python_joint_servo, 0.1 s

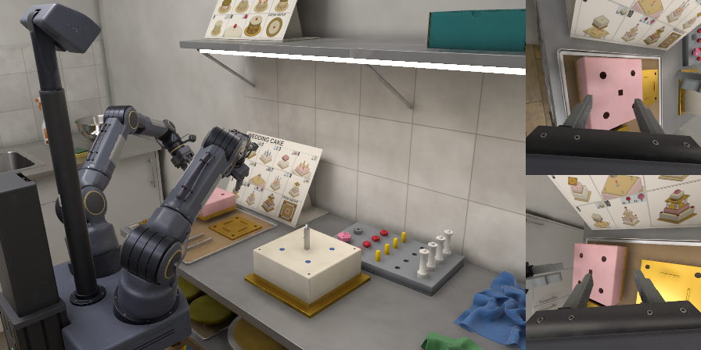R joints -26 65 13 52 -10 45 26, 610 209 158, 23 54 -81, 19 -84 -51, 64. L joints 20 46 -20 55 35 81 -47, 585 394 136, 21 -57 -79, -15 -82 55, 64. Torso joints 530. Base. Camera -377 -1096 749, 62 71 -33, 74 -67 -3
right.servo_j([-0.459, 1.141, 0.233, 0.907, -0.177, 0.787, 0.459])
right.gripper.move(0.064)
left.servo_j([0.356, 0.804, -0.356, 0.952, 0.609, 1.420, -0.823])
left.gripper.move(0.064)
torso.move(0.530)
base.move(0.000, 0.000, 0.000)

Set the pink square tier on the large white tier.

right.servo_j([-0.524, 1.221, 0.227, 0.833, -0.160, 0.766, 0.526])
left.servo_j([0.356, 0.804, -0.356, 0.953, 0.609, 1.420, -0.823])
